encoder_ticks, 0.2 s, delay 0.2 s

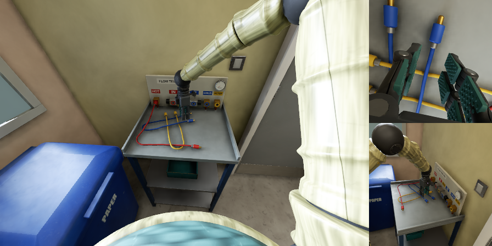R joints 137 9 30 98 -36 -52 121, 757 -51 69, 0 -4 -100, -98 -19 1, 38. Torso joints 555. Base. Head -4 40. Camera 134 -6 533, 76 -6 -65, -7 -100 0
3606,2145,2385,3159,1638,1451,3426,38,555,0,0,2048,2001,2507

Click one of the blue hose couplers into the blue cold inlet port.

3571,2156,2385,3169,1620,1491,3411,38,555,0,0,2048,2003,2507
